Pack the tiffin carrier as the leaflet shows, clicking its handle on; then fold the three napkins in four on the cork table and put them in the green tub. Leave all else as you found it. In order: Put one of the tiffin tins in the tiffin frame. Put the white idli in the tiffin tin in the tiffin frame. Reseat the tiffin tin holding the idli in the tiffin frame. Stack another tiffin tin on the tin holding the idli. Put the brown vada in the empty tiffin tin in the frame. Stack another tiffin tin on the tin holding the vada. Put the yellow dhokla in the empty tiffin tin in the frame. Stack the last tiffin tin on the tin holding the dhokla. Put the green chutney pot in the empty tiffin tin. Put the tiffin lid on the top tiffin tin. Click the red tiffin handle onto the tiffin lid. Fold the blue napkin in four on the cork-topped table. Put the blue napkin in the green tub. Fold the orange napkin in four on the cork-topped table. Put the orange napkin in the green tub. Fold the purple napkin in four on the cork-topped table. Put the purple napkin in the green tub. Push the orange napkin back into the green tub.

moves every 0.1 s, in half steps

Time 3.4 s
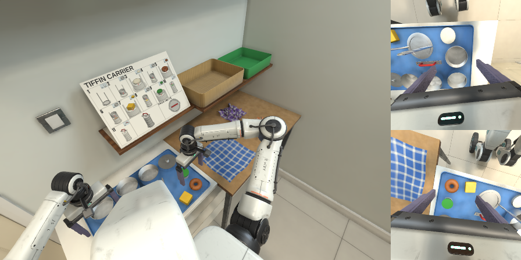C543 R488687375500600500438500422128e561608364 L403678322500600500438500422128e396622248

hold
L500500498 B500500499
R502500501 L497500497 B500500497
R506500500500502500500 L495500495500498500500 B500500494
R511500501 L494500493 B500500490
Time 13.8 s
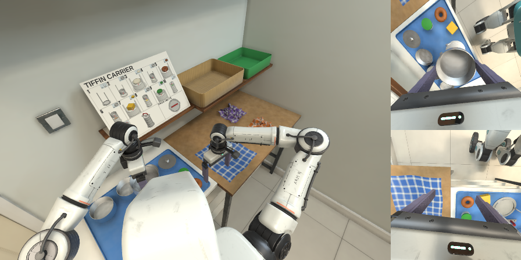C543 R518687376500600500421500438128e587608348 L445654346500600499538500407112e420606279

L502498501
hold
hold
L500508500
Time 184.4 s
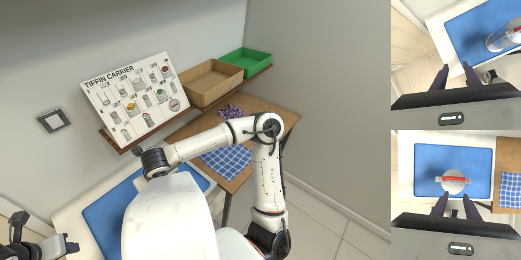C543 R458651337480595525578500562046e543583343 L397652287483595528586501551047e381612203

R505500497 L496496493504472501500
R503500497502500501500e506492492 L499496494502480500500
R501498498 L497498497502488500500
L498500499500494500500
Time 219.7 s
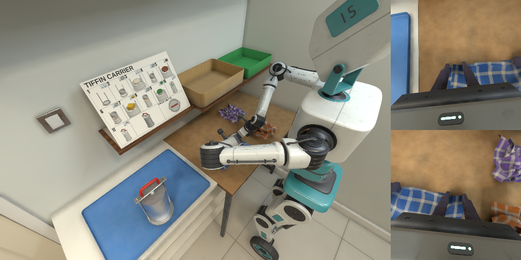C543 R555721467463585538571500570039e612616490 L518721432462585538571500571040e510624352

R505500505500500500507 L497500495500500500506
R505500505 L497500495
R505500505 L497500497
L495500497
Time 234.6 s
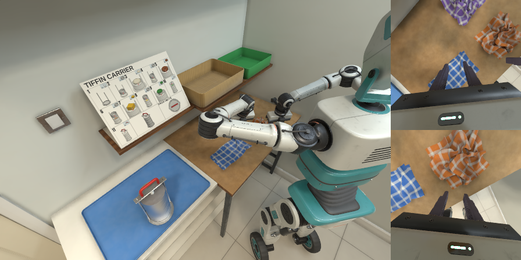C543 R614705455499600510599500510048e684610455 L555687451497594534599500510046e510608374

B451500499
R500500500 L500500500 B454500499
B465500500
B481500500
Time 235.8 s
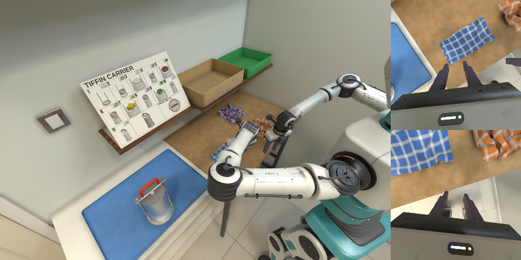C543 R596704418496599510594500535048e668610433 L540687400488594532594500535046e515608317

B483499573
B484499572
L500500500 B484499569
B485499564
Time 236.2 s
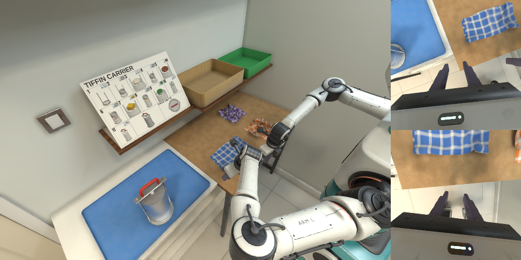C543 R582704397495599509584500554048e648610428 L531687367482594529584500554046e525608280

B487499557
B490500548
L500500502 B492500536
L500500502 B495500523
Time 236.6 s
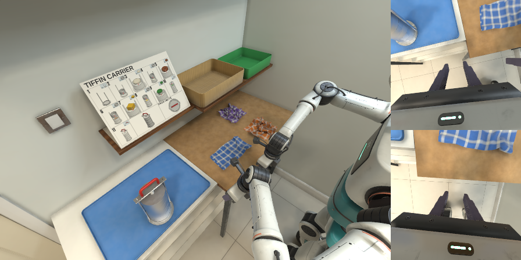C543 R576704383493599508576500565048e636609421 L529687346478594526576500565046e536608257

R500500502 L501500504 B498500511
R501500504 B505500502
B516500499
B530500499
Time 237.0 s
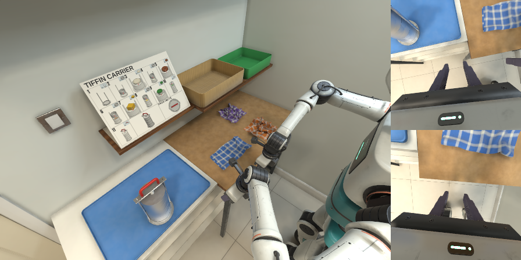C543 R572704385493599508575500566048e632609423 L526687348477594526575500566046e535608257

L497502503500502500500 B542500500
B552500500
B557500500
B560500500
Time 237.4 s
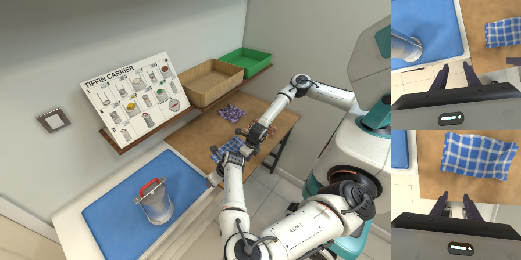C543 R556704402493599508575500566048e617609438 L509687365478594526576500565046e520608272

B559500500
B554500500
B547500500
B537500500
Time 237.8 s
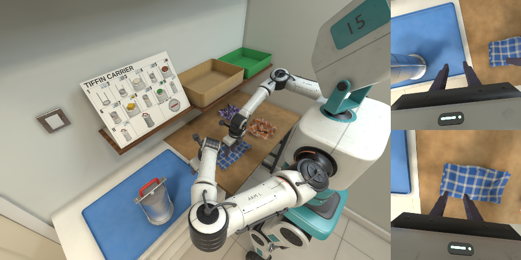C543 R539704419493599508575500566048e600609456 L493687382478594526576500565046e503608290

B525500500
B512500500
hold
hold
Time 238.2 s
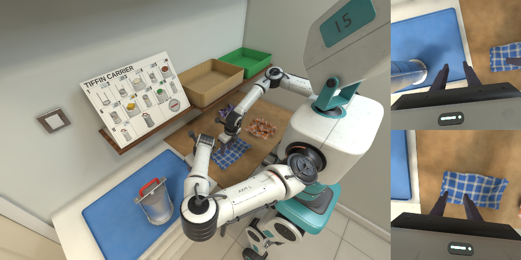C543 R536704422493599508575500566048e595609461 L490687385478594526576500565046e498608295

hold
hold
hold
hold
R496504499
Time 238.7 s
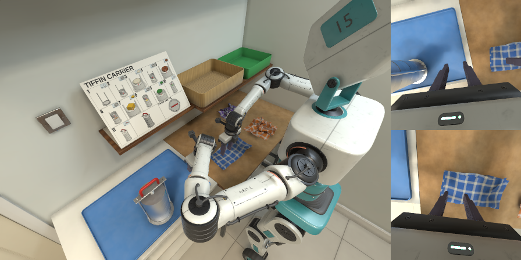C543 R536704422493599508575500566048e595609461 L490687385478594526576500565046e498608295

R489510499500502500500
R483518496501502498500
R476524496501504498500
R474528494502504500500
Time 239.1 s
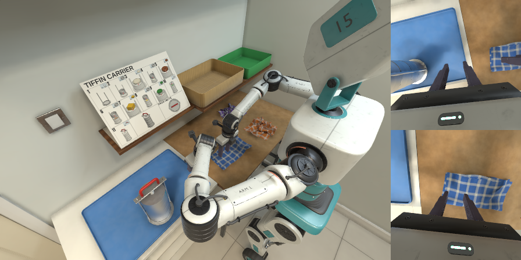C543 R532708422495599509576499564048e592613457 L490687385478594526576500565046e498608295

R474528494502504500500
R472528495
R472528495502504500500
R476530494502504500500
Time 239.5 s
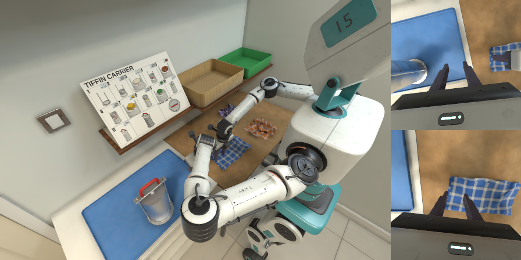C543 R526715421496599510578497562048e588619451 L490687385478594526576500565046e498608295

R481532497502502500500
R489532499
R496530499
R498522499
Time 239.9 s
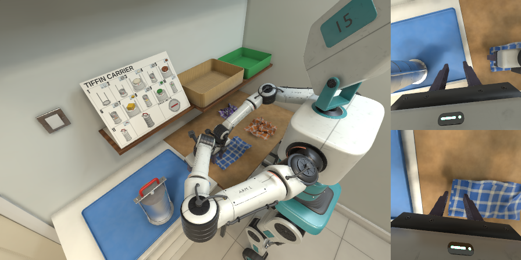C543 R524722420497599511579496561048e586624446 L490687385478594526576500565046e498608295

R500514500
hold
R500506502
hold
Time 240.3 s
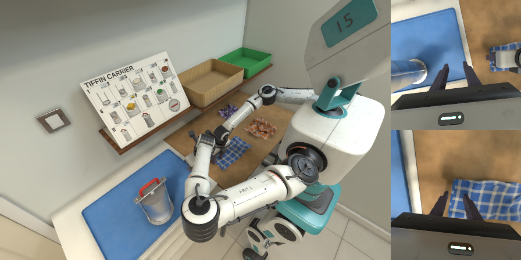C543 R523723420496599510579497561048e586625446 L490687385478594526576500565046e498608295

hold
R500506502501500498494
hold
hold
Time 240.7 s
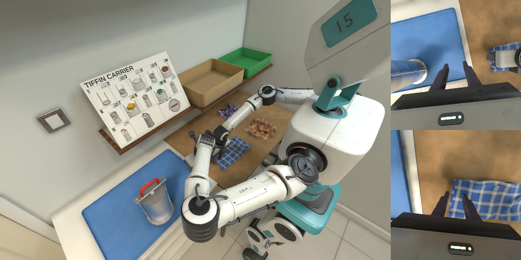C543 R523723420496599510579497562042e586625446 L490687385478594526576500565046e498608295

hold
R503506503500500500495
R505506505
R508506508501502498493
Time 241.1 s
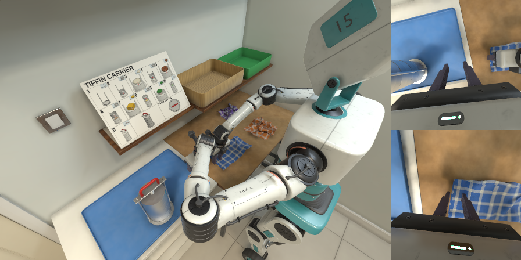C543 R524723420496599510579497562031e586625447 L490687385478594526576500565046e498608295

R508506508
R508506508502500500494
R511506510
R508506508502500500494
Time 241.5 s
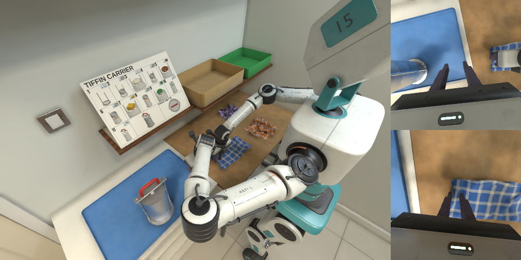C543 R525723421496599511579496561019e587624448 L490687385478594526576500565046e498608295

R508506508
R508506506500500500494
R508506508
R508506506500500500496
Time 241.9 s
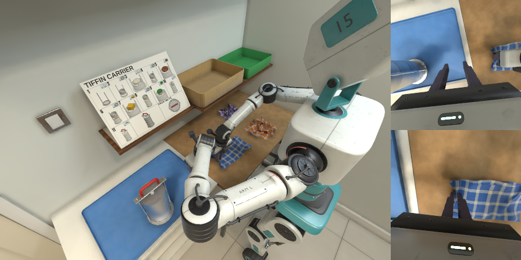C543 R526723422496599510579497561008e587624449 L490687385478594526576500565046e498608295

R508506508
R508506506500500498497
R510506508
R510506508
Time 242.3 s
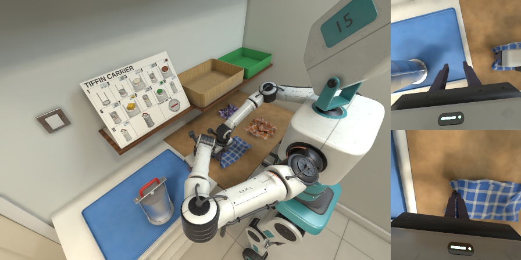C543 R527723423496599510579497561004e588624450 L490687385478594526576500565046e498608295

hold
R505506505502500500497
hold
hold
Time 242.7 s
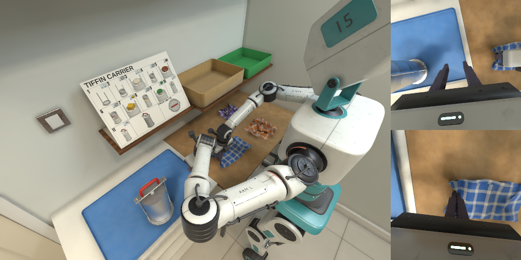C543 R527723423496599510579497562003e588623451 L490687385478594526576500565046e498608295

R505506503500500498504
hold
hold
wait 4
R507500504500502500500
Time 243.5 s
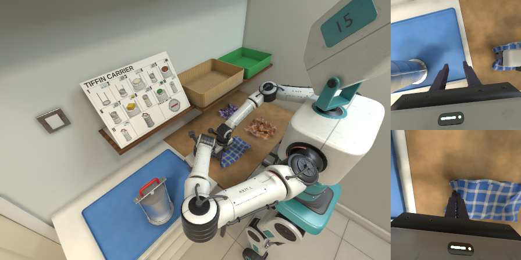C543 R527723423496599510579497562003e588623451 L490687385478594526576500565046e498608295

R510494508499500502500
R511482510497498505500
R513470511496500507500
R516466513494500508500
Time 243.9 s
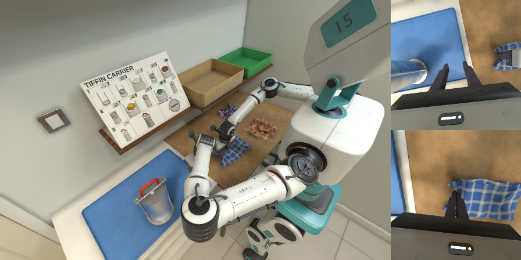C543 R530719425492599508579501562003e592620457 L490687385478594526576500565046e498608295

R518466514492498508500
R520470516492498508500
R520470516492500508500
R523472517492498508500
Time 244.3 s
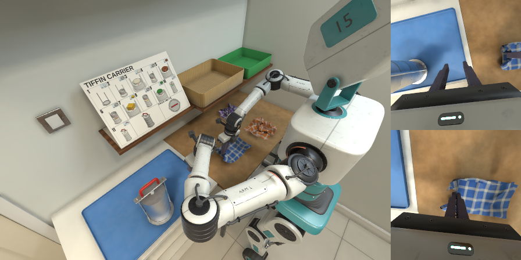C543 R534712428485599502578510562003e600614467 L490687385478594526576500565046e498608295

R523474519493498506500
R523476519493498506500
R525478518492498508500
R528480520492498508500
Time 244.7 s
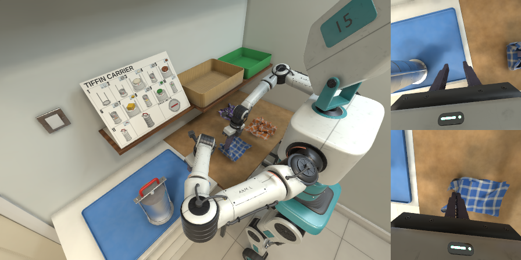C543 R540706432479598496576518563003e610611475 L490687385478594526576500565046e498608295

R528482522494498508500e548486529
R528484522492498508500e552486528
R528490522492498508500e557496529
R528498522492498508500
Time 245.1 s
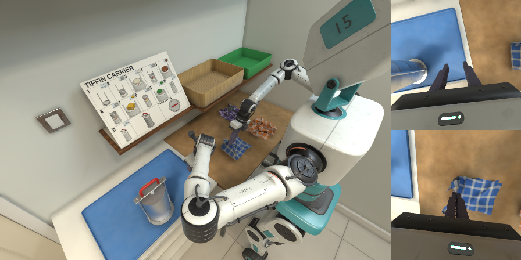C543 R546703437473596491573527562003e622609482 L490687385478594526576500565046e498608294

R530508521492498508500
R528512522492498510500
R528514522492498508500
R528516522492498508500
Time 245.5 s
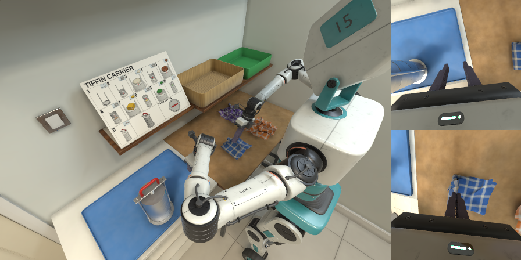C543 R552705442466593484570536562003e635612486 L490687385478594526576500565046e498608294

R528518520492498508500
R526522520492500508500
R523524519492500510500
R523526517492498510500
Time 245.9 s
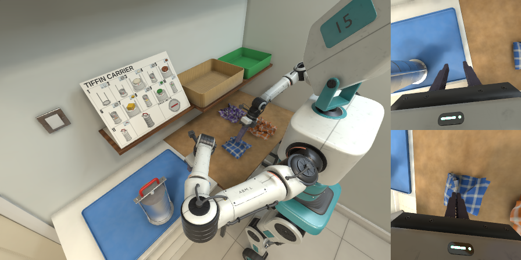C543 R558710447460589478567544560003e647617488 L490687385478594526576500565046e498608294

R523526517492498510500
R520524516492498508500
R516522513492498508500e529512499
R510518508495500505500
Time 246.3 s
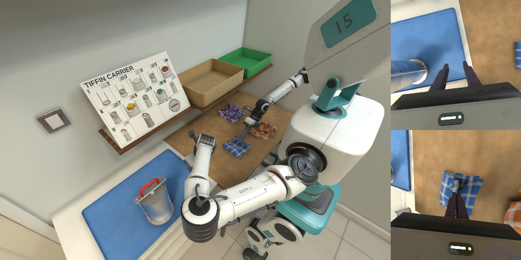C543 R563715450454584472562553558003e656621489 L490687385478594526576500565046e498608295

R507512504497500503500
R503506503
hold
hold
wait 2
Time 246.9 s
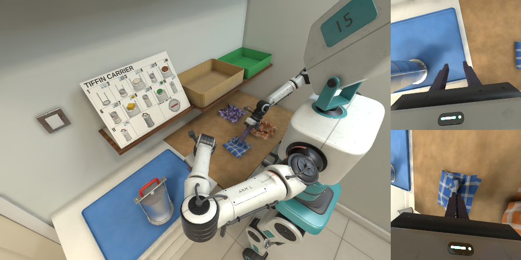C543 R563717451453584471562554557003e657622488 L490687385478594526576500565046e498608295

R501500498
hold
hold
hold
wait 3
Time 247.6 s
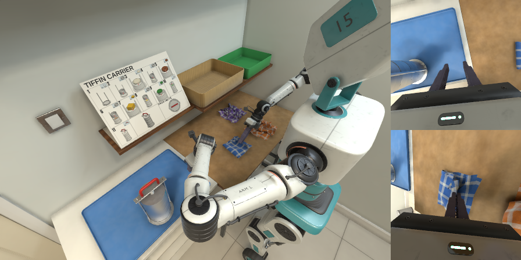C543 R564717450453584471562554557003e657622488 L490687385478594526576500565046e498608295

R502500501499500502500
R505502505497500505500
R508504506493500506500
R510506508492500508500
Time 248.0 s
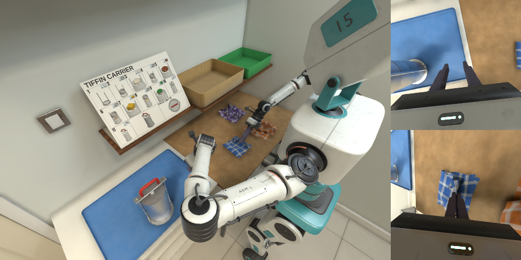C543 R565717451450581468560558555003e660623488 L490687385478594526576500565046e498608295

R511506510492500508500
R509504510494500508500
R508504508495500505500
R505504505497500505500
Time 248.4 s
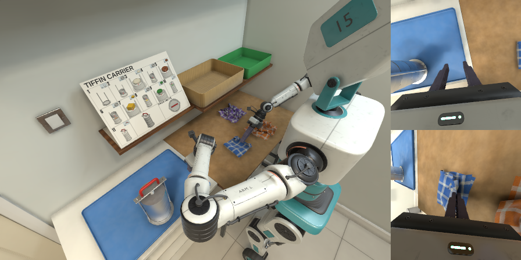C543 R567718453446577465557564552003e666627487 L490687385478594526576500565046e498608295

R502502501499500502500
hold
hold
R498498500500500500517
R498496499500500500533
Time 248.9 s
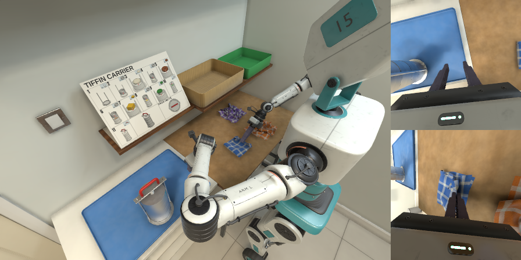C543 R567718454446576465556564552003e667627487 L490687385478594526576500565046e498608295

R495494495
R494492493
R494490493
R497490495
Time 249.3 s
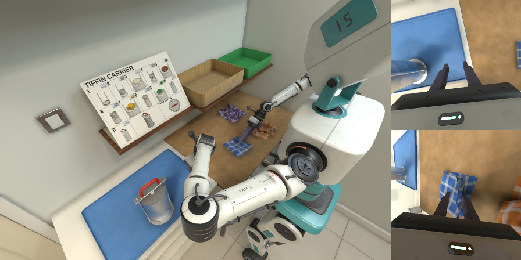C543 R566716452446576465556564552036e666626487 L490687385478594526576500565046e498608295

R505494505
R516496515
R525494525
R528488528500500500504
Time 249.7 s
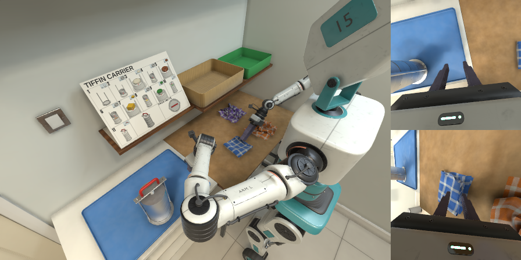C543 R570715456446576465556564552036e670626486 L490687385478594526576500565046e498608295

R522476523
R514460515500500500510
R508450508
R502450501
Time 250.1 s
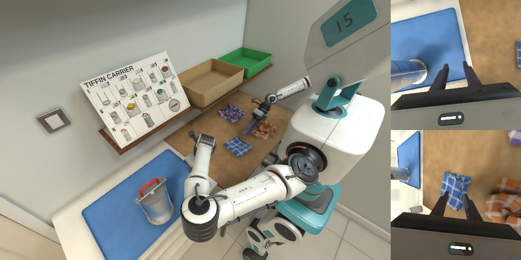C543 R573706459446576465556564552046e677622485 L490687385478594526576500565046e498608295

R500468500
hold
hold
hold
hold
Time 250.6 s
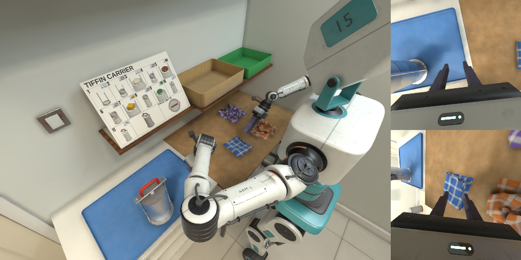C543 R573703459446576465556564552046e678621485 L490687385478594526576500565046e498608295

R495502497501500498500
R492504494503500495500
R489506488506500490500e466482511
R484506485509502487500e451480512
